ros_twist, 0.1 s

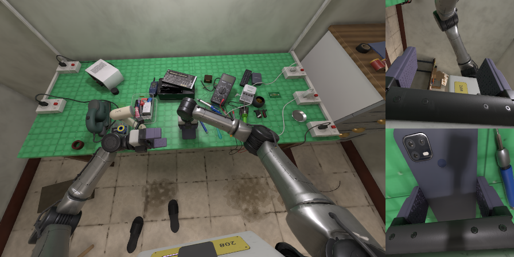R 525 -31 14, 1 -1 -100, -9 -100 1, 75. L 403 88 190, -5 -100 0, 0 0 100, 94. Camera 219 -9 667, 40 -6 -92, -15 -99 0

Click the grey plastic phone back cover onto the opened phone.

right_twist: {linear: {x: 0.000, y: 0.001, z: 0.021}, angular: {x: 0.00, y: 0.00, z: 0.00}}
right_gripper: {position: 0.065}
left_twist: {linear: {x: 0.000, y: 0.000, z: 0.000}, angular: {x: 0.00, y: 0.00, z: 0.00}}
left_gripper: {position: 0.094}
